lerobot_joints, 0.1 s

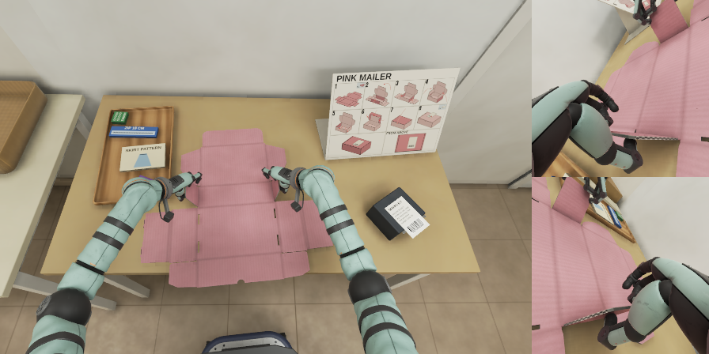R joints 43 19 -13 67 71 -66 -17, 625 -131 63, 16 16 -97, 69 69 22, 26, tips 13 13 90, 14 65 91, 5 37 63. L joints 48 30 -34 67 80 -51 -11, 625 125 61, 16 -16 -97, -69 69 -22, 26, tips 13 -12 91, 14 -66 92, 5 -37 63. Torso joints 282. Base. Camera 181 -32 897, 49 -8 -87, -10 -99 4
{"right_j1.pos": 42.8, "right_j2.pos": 19.3, "right_j3.pos": -13.0, "right_j4.pos": 67.1, "right_j5.pos": 71.0, "right_j6.pos": -66.0, "right_j7.pos": -16.5, "right_grip.pos": 32, "right_thumb_x.pos": 13.5, "right_thumb_y.pos": 12.9, "right_thumb_z.pos": 90.4, "right_index_x.pos": 13.5, "right_index_y.pos": 65.3, "right_index_z.pos": 90.9, "right_middle_x.pos": 5.3, "right_middle_y.pos": 36.6, "right_middle_z.pos": 62.6, "left_j1.pos": 47.9, "left_j2.pos": 30.4, "left_j3.pos": -34.3, "left_j4.pos": 67.2, "left_j5.pos": 79.7, "left_j6.pos": -51.4, "left_j7.pos": -11.4, "left_grip.pos": 33, "left_thumb_x.pos": 12.9, "left_thumb_y.pos": -12.4, "left_thumb_z.pos": 91.1, "left_index_x.pos": 13.5, "left_index_y.pos": -66.1, "left_index_z.pos": 91.7, "left_middle_x.pos": 5.1, "left_middle_y.pos": -36.6, "left_middle_z.pos": 62.7, "t1.pos": 282.0, "forward.pos": 0.0, "left.pos": 0.0, "turn_left.pos": 0.0}

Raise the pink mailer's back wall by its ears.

{"right_j1.pos": 43.4, "right_j2.pos": 17.2, "right_j3.pos": -14.3, "right_j4.pos": 67.6, "right_j5.pos": 68.2, "right_j6.pos": -64.6, "right_j7.pos": -14.3, "right_grip.pos": 31, "right_thumb_x.pos": 14.1, "right_thumb_y.pos": 13.2, "right_thumb_z.pos": 90.2, "right_index_x.pos": 13.2, "right_index_y.pos": 64.6, "right_index_z.pos": 91.3, "right_middle_x.pos": 5.3, "right_middle_y.pos": 36.6, "right_middle_z.pos": 63.2, "left_j1.pos": 48.7, "left_j2.pos": 28.2, "left_j3.pos": -35.3, "left_j4.pos": 67.5, "left_j5.pos": 76.2, "left_j6.pos": -50.1, "left_j7.pos": -8.5, "left_grip.pos": 32, "left_thumb_x.pos": 13.3, "left_thumb_y.pos": -13.1, "left_thumb_z.pos": 91.3, "left_index_x.pos": 13.5, "left_index_y.pos": -66.2, "left_index_z.pos": 91.8, "left_middle_x.pos": 5.1, "left_middle_y.pos": -36.8, "left_middle_z.pos": 63.1, "t1.pos": 282.0, "forward.pos": 0.0, "left.pos": -0.1, "turn_left.pos": 0.0}
